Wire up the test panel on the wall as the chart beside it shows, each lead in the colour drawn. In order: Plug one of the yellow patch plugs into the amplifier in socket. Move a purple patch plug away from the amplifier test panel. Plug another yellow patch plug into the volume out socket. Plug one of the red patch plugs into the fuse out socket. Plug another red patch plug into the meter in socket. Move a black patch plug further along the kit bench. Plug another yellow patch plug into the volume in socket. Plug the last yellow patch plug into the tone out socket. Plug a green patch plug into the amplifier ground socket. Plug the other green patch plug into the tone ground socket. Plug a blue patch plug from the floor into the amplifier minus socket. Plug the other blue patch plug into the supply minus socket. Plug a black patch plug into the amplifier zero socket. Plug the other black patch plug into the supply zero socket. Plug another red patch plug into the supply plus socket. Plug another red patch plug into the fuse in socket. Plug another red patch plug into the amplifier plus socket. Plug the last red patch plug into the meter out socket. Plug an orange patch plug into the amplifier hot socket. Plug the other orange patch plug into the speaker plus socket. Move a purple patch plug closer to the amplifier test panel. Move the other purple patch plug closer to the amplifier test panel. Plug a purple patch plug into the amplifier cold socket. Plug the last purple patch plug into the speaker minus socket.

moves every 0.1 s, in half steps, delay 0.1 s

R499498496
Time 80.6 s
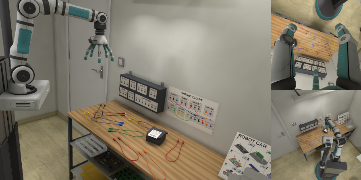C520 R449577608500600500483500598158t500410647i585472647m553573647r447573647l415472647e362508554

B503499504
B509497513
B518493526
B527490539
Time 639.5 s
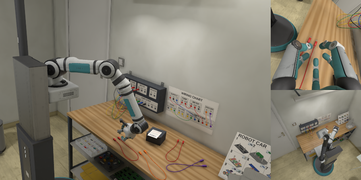C520 R500707590457563564590524537043t500471646i528491647m517524646r483524646l472491647e471583563

hold
hold
hold
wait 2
R497498503
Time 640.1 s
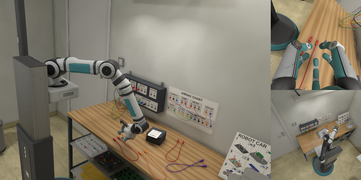C520 R500707590457564563590524537043t500471646i528491647m517524646r483524646l472491647e471583563

R495498504
hold
hold
R492506514
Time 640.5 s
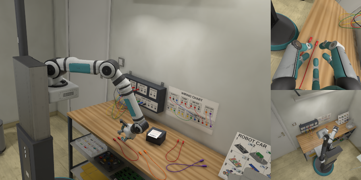C520 R500707591457564563590524537043t500471646i528491647m517524646r483524646l472491647e471583564

R485516527500498500500
R480524542
R477530552500498500500
R476534554
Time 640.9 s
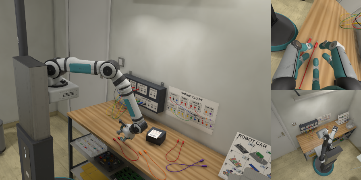C520 R497712598456564563589524538043t500471646i528491647m517524646r483524646l472491647e472585569

R477534552500498500500
R480532542
R482528532
R488526519501500497500
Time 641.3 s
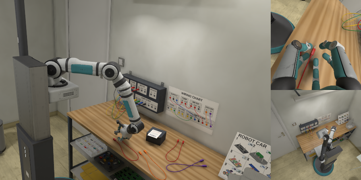C520 R492720608455564562589524539043t500471646i528491647m517524646r483524646l472491647e473590574

R495522508
R497516503
R496510501
hold
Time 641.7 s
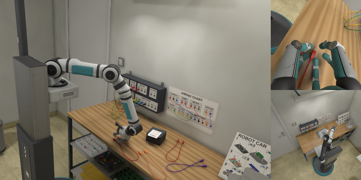C520 R491724610456564562589523539042t500471646i528491647m517524646r484523646l474490647e473593575

Rr497501501l497501500
Rr496501502
Rl495502501
Rt500492500i507498500m505506500r505490501l509505501
Rr504490500l510506500
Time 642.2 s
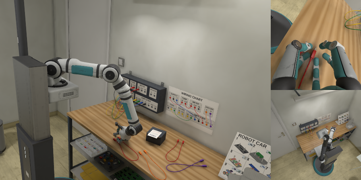C520 R491724610456565562589523539042t500469646i529491647m518525646r486522647l476490646e473592575

Rt500494500i506498500r503489500l509506500
Rr504490499l506504499
Rr504489499l505504499
Rr503489499l506505499
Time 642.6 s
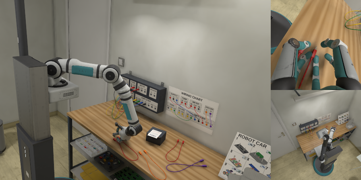C520 R491725610456564562589523539045t500463647i535489647m522530646r491514649l483492648e473593575

Rr503488498
Rr502487498
Rr503485495
Rr501486495
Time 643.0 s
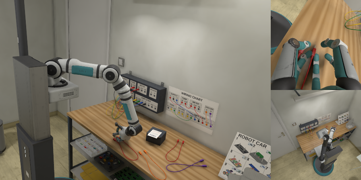C520 R491725610455564562589523539042t500463647i535489647m522530646r494511651l484490649e473593575

hold
hold
Rr503493495l517511490
Rr504493494l519512489
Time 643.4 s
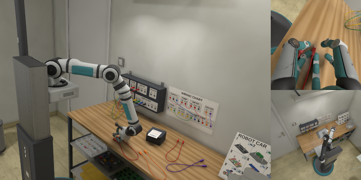C520 R491725610455564562589523539040t500463647i535489647m522530646r496510649l485489649e473593575

Rr502493495l516512490
Rr497490497l507510495
Rr496488497l502509498
Rr497488496l501509498
